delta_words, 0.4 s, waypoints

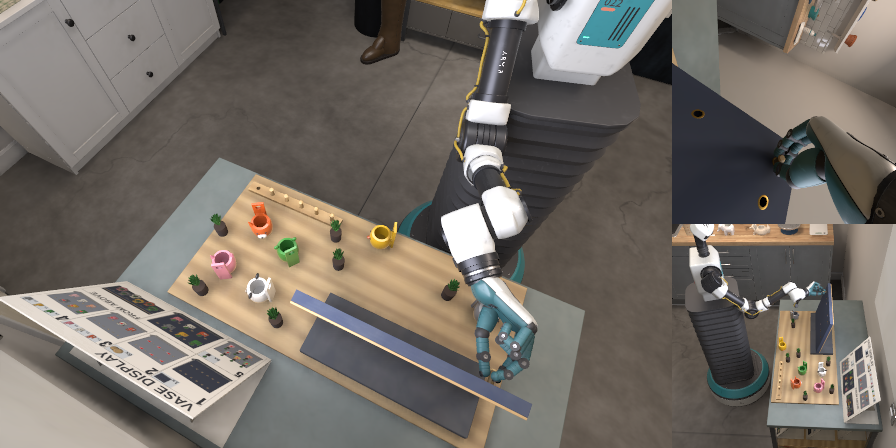R 236 635 109, -38 28 -88, 92 -2 -40, 2, tips 15 38 124, 24 59 126, 6 52 125, -10 43 56, -22 42 51. Base. Camera 914, -1 86 50, 100 1 0

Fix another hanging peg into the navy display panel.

R right 16 up 6 away 17 open 25t500488500i500508500m500516500r500497505l500497507 B500500500
